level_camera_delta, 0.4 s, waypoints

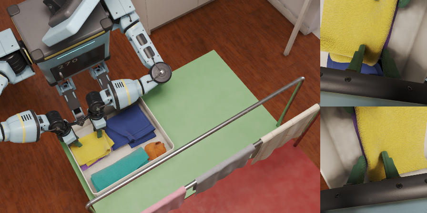R -449 1534 679, 24 97 -1, 49 -13 -86, 34. L -361 1536 725, -12 97 -23, -50 14 86, 34. Base. Camera 2372, -4 87 49, 100 4 0

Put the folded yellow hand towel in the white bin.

R489491520503500501500 L488491520502500501497 B500500500
